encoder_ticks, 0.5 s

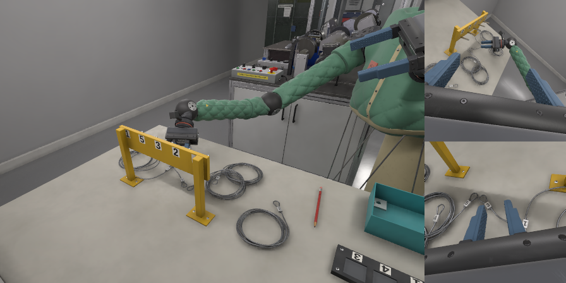R joints 58 -6 -42 56 -106 62 -49, 961 314 54, 11 84 -53, 99 -13 -1, 30. L joints -1 62 46 136 87 -74 -149, 540 491 415, 84 -37 -39, -25 -91 32, 110. Torso joints 591. Camera 846 990 512, 0 -87 -50, -100 1 -1
2703,1976,1575,2681,840,2758,1490,30,2038,2757,2575,3600,3033,1201,348,110,591

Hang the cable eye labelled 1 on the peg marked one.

2717,2011,1530,2753,680,2715,1760,30,2038,2757,2574,3600,3033,1201,348,110,591
